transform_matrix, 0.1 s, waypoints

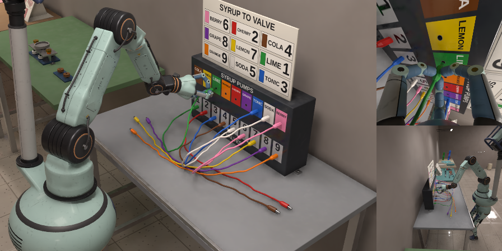R 638 118 206, 92 -18 -35, 17 -61 77, 12, tips 0 -15 131, 11 5 132, -13 8 131. Base. Camera -477 -1204 1101, 52 68 -52, 79 -61 0
matrix: 0.356 0.171 0.919 0.638 0.769 -0.613 -0.183 0.118 0.532 0.771 -0.349 0.206; gripper: 0.012; thumb: 0.000 -0.015 0.131; index: 0.011 0.005 0.132; middle: -0.013 0.008 0.131
base: 0.000 0.000 0.000

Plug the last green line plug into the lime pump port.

matrix: 0.361 0.170 0.917 0.643 0.763 -0.620 -0.185 0.117 0.537 0.766 -0.353 0.205; gripper: 0.000; thumb: 0.000 -0.007 0.127; index: 0.010 0.005 0.132; middle: -0.006 -0.002 0.125
